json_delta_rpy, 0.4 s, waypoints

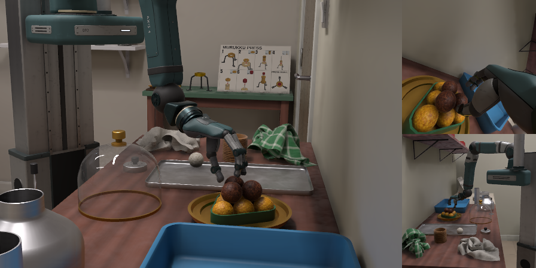R 688 -21 114, 44 -3 -90, 90 -5 44, 50, tips 14 14 124, 21 79 126, 4 79 126. Camera 1352 -769 419, -69 69 -22, 70 71 1

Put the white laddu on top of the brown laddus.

{"arm": {"position": {"x": -130.0, "y": 87.4, "z": 19.4}, "rotation": {"roll": 0.0, "pitch": 0.6, "yaw": 9.3}, "grip": 0.53, "thumb": {"thumb_x": 0.9, "thumb_y": -0.3, "thumb_z": 0.0}, "index": {"index_x": 0.0, "index_y": 1.0, "index_z": -1.0}, "middle": {"middle_x": 0.0, "middle_y": 0.2, "middle_z": -1.0}}}
